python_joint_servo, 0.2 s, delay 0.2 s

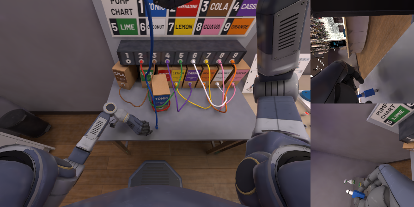R joints 31 90 -36 95 112 -61 106, 399 34 1445, -41 89 18, 80 45 -41, 4, tips 16 33 124, 16 59 126, 7 45 63, -10 44 56, -22 42 50. L joints 68 27 -87 91 92 -91 -150, 349 39 853, 30 -74 -60, 90 43 -7, 26, tips 15 -19 124, 15 -75 126, 7 -44 74, -10 -40 66, -21 -39 59. Torso joints 598. Base. Head 0 55. Camera 105 0 1449, 57 0 -82, 0 -100 0
right.servo_j([0.538, 1.563, -0.626, 1.657, 1.960, -1.061, 1.854])
right.gripper.move(0.004)
right.move_thumb(0.016, 0.033, 0.124)
right.move_index(0.016, 0.059, 0.126)
right.move_middle(0.007, 0.045, 0.063)
right.move_ring(-0.010, 0.044, 0.056)
right.move_little(-0.022, 0.042, 0.050)
left.servo_j([1.178, 0.475, -1.513, 1.584, 1.598, -1.580, -2.623])
left.gripper.move(0.026)
left.move_thumb(0.015, -0.019, 0.124)
left.move_index(0.015, -0.075, 0.126)
left.move_middle(0.007, -0.044, 0.074)
left.move_ring(-0.010, -0.040, 0.066)
left.move_little(-0.021, -0.039, 0.059)
torso.move(0.598)
base.move(0.000, 0.000, 0.000)
head.move(0.000, 0.960)

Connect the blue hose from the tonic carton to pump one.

right.gripper.move(0.000)
right.move_thumb(0.017, 0.048, 0.119)
right.move_index(0.018, 0.042, 0.120)
right.move_middle(0.007, 0.045, 0.062)
right.move_ring(-0.010, 0.044, 0.055)
left.servo_j([1.061, 0.443, -1.491, 1.545, 1.564, -1.498, -2.613])
left.gripper.move(0.015)
left.move_thumb(0.015, -0.025, 0.124)
left.move_index(0.015, -0.066, 0.125)
left.move_ring(-0.010, -0.040, 0.065)
head.move(0.001, 0.958)
